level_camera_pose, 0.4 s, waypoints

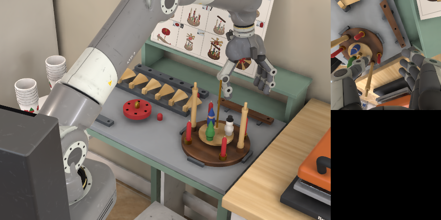R 257 915 1366, 12 99 -11, 94 -8 34, 87, tips 0 -60 176, 30 50 178, 0 50 178, -30 51 178. Camera 1095, 1 59 81, 100 -2 0
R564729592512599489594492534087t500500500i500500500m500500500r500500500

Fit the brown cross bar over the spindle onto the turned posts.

R564731595510599500581492558078t500506499i500498500m500498500r500497500
